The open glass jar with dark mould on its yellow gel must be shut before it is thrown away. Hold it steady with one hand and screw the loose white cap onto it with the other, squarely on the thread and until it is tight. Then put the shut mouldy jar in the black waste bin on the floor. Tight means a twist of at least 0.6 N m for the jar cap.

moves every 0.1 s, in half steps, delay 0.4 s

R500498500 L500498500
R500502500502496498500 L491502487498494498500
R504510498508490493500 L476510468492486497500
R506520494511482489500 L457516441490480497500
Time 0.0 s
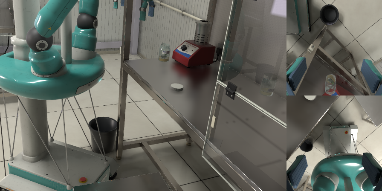C526 R511577609500600500465500407096e446531581 L470595758500600500535500594096e443521693

R509530491515476483500 L446520418490476499500
R517544491516468479500 L446522402494478504500
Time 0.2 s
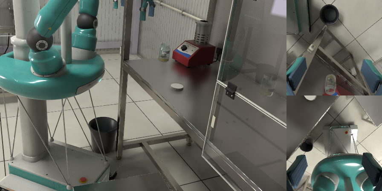C526 R511577609500600500465500406096e446531581 L470595758500600500535500594096e443521693

R525558490516460475500 L450520391499484510500
R534570493512456477500 L463520384503498512500
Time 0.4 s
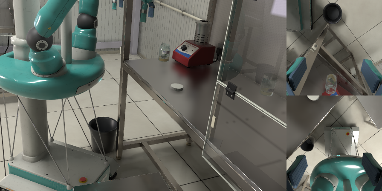C526 R511579608503600504469504405096e444530579 L467597753502600496529503596096e443520691

R538574499507456481500 L477520383503510514500
R542574505503456486500 L494518394503516514500
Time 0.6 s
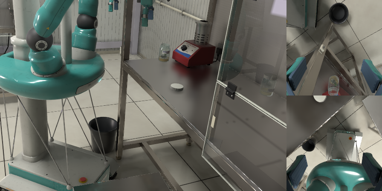C526 R513583608509599510480512403096e442529576 L461600744502600493520506598096e441519684

R547574509499458490500 L505514411501520510500
R549572510497460490500 L512512425498524506500
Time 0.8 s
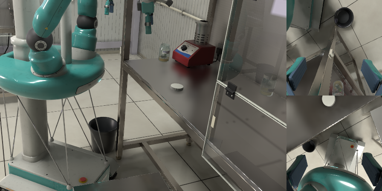C526 R516590606516597517497518402096e440528572 L456602731499600494515506599096e438517674

R549572512497460490500 L519512436496524504500
R549572512499462490500 L524512444496522506500
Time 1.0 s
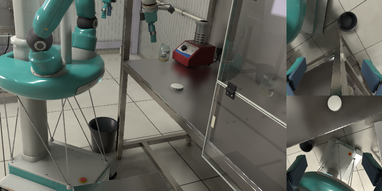C526 R520599607518596522514520403096e442529570 L454605719493600496520505598096e430518664

R549572512499462490500 L524512448496522506500
R549572512499462488500 L526510450499526508500
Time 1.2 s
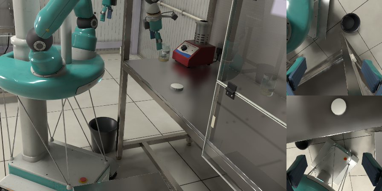C526 R525607607518595524530518406096e447533570 L455606710490599497527505596096e419519662

R549572512499464488500 L528510452501528510500
R549570512499464486500 L531510456507530514500
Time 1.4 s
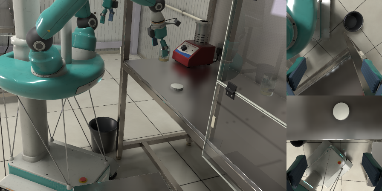C526 R531615609517595526544516412096e454537571 L457608703488599497535507593096e409521667

R549570514499466484500 L533512457513534515500
R545564513499470484500 L535512457519540515500
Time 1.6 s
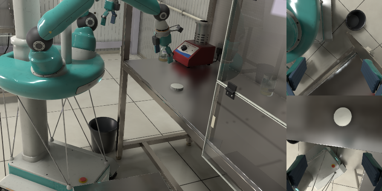C526 R536623610517594528557514419096e460543573 L459610698485599498543508590096e405523677

R537554511499474486500 L537514457527544514500
R529540508501480488500 L539516457537548511500
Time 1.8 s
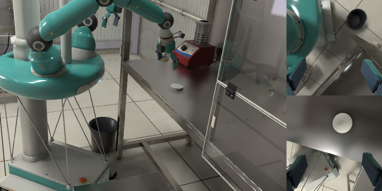C526 R541631611517594530568511428096e466550574 L463611692481598502552509585096e407524688

R520530504501486490500 L541518457547554509500
R512516501500492494500 L543518461553558506500
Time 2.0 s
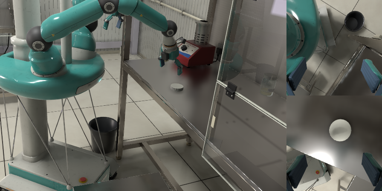C526 R547639613518593532577507437096e471557575 L466612688475596511563507577096e415524698

R504504502 L546518466554560504500
L546518474556560502500
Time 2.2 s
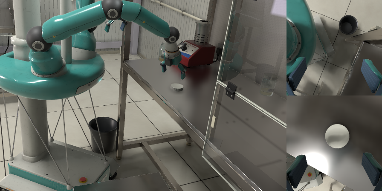C526 R551645614519592534583503444096e474563576 L470614683474593527575502566096e429523701

L549520480558558500500
L559524490558556500500
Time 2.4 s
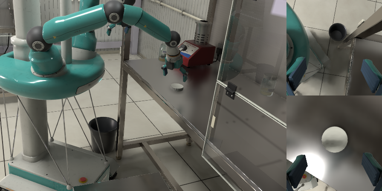C526 R553648614521591535586501448096e476566577 L475616679479585549587494548096e446522696

L572530503558556502500
L584538524551548506500
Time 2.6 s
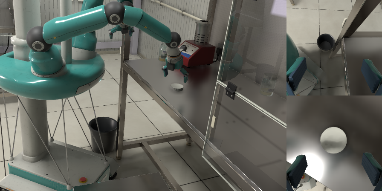C526 R553648615521591535586500449096e477567577 L480618675491572569596487525096e461523683

L592544545539536509500
L593546565527526510500
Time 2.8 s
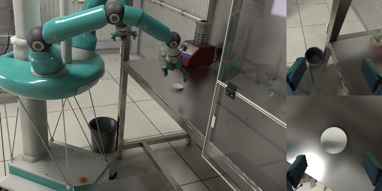C526 R553648615521591535586500449096e477567577 L486621673508554584599484501096e472526666

L590544577517518507500
L585540584508512505500
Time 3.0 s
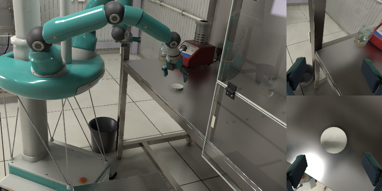C526 R553648614521591535586500449096e476567577 L494625674526536590597487477096e482534651

L581538588504510502500
L577534588504512500500
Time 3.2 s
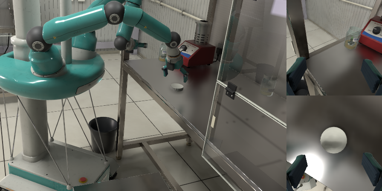C526 R553648614521591535586500449096e476567577 L505630680535525590594495465096e493545648

L571528587504514498500
L558522574504512498500
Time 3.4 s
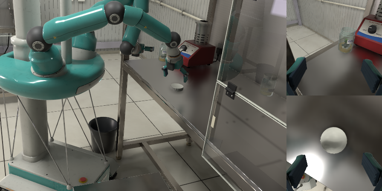C526 R553648615521591535586500449096e476567577 L515635688539521589592499460096e502553655

L540514555504508498500
L523506534502506498500
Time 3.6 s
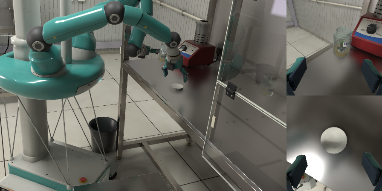C526 R553648615521591535586500449096e476567577 L524639697543520588590500456096e507558666

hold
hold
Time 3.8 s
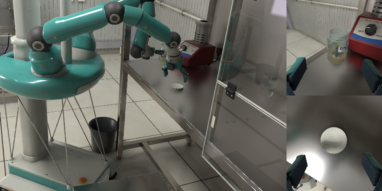C526 R553648615521591535586500449096e476567577 L531643705547519586588500452096e509563676

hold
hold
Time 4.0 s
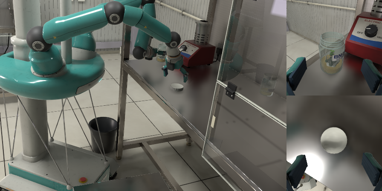C526 R553648615521591535586500449096e476567577 L535644710550517585586500449096e510566683

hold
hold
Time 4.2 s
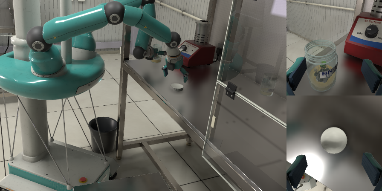C526 R553648615521591535586500449096e476567577 L536645711551517585586500449096e510566685

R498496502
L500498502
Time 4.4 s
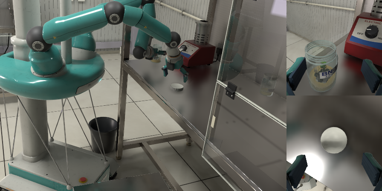C526 R553648615521591535586500449096e476567577 L536644711550517585586500449096e510566685

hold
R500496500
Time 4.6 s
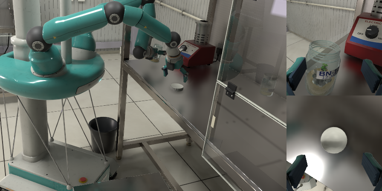C526 R553648615521591535586500449096e476567577 L535644711550517585586500449096e509566685

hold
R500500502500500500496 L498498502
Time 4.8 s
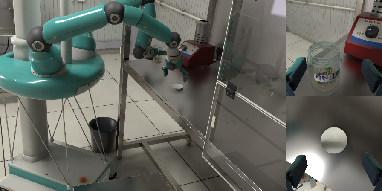C526 R553648615521591535586500449096e476567577 L536644711550517585586500449096e509566685

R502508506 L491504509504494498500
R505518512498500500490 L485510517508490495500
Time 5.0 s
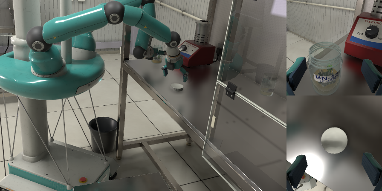C526 R553648615521591535586500449096e476567577 L536644711550517585586500449096e509566685

R509526517 L489512519510490495500
R511530519498500500491 L495510516510490497496
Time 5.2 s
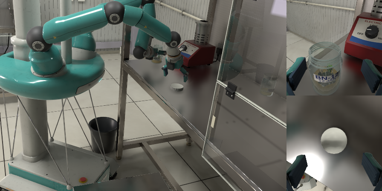C526 R553648615521591535586500449096e476567577 L536644711551517585586500449096e509566685

R509528515 L499508514510490495500
R507526514 L501508512508490495494
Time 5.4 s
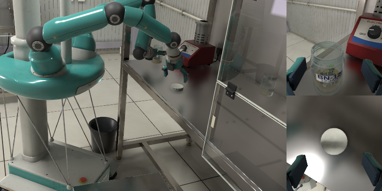C526 R553649615521591535586500449094e477568578 L535645712548515586587500451096e510567685

R505520510500500500500 L501510512508492497500
R503518508500500500496 L501510512508492497500
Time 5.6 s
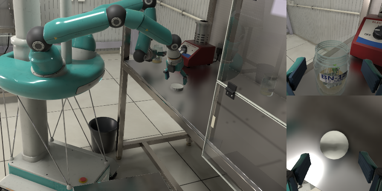C526 R555653618520592534586500449085e478571579 L534647714545511588589500454096e512571686

R502514506 L501508512508492495500
R502512506 L501506510506492496500
